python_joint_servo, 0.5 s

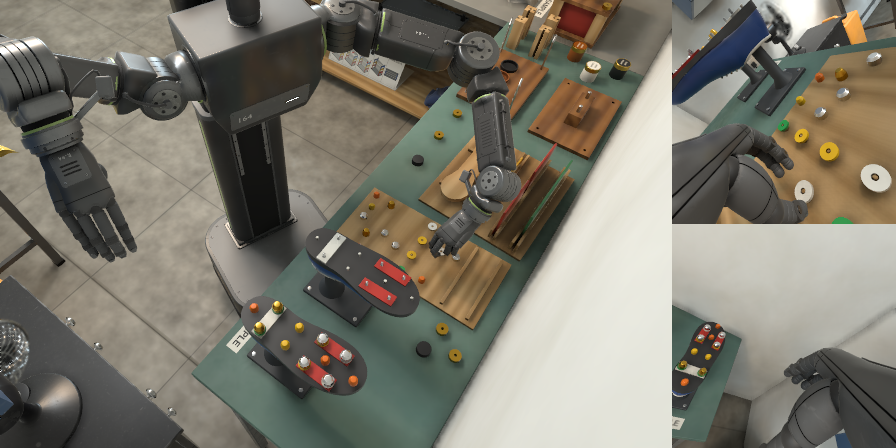R joints 6 122 25 100 -65 76 -158, 433 -367 476, 0 0 -100, 100 0 0, 81, tips 13 -10 103, 18 89 104, 3 90 105, -11 90 102, -24 88 86. L joints 81 51 -101 80 125 -55 -74, 531 219 46, 0 0 -100, -7 100 0, 32, tips 12 -17 105, 20 -61 106, 5 -61 105, -8 -34 55, -18 -33 50. Torso joints 661. Base. Camera 891 -315 1015, -47 30 -83, 52 85 2
right.servo_j([0.096, 2.130, 0.437, 1.745, -1.126, 1.325, -2.752])
right.gripper.move(0.081)
right.move_thumb(0.013, -0.010, 0.103)
right.move_index(0.018, 0.089, 0.104)
right.move_middle(0.003, 0.090, 0.105)
right.move_ring(-0.011, 0.090, 0.102)
right.move_little(-0.024, 0.088, 0.086)
left.servo_j([1.406, 0.885, -1.763, 1.391, 2.183, -0.953, -1.290])
left.gripper.move(0.032)
left.move_thumb(0.012, -0.017, 0.105)
left.move_index(0.020, -0.061, 0.106)
left.move_middle(0.005, -0.061, 0.105)
left.move_ring(-0.008, -0.034, 0.055)
left.move_little(-0.018, -0.033, 0.050)
torso.move(0.661)
base.move(0.000, 0.000, 0.000)

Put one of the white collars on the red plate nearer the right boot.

right.servo_j([0.098, 2.126, 0.434, 1.750, -1.130, 1.323, -2.749])
left.servo_j([1.367, 0.860, -1.780, 1.350, 2.201, -0.919, -1.339])
left.gripper.move(0.031)
left.move_thumb(0.013, -0.017, 0.105)
left.move_ring(-0.008, -0.034, 0.054)
left.move_little(-0.018, -0.033, 0.049)
torso.move(0.662)
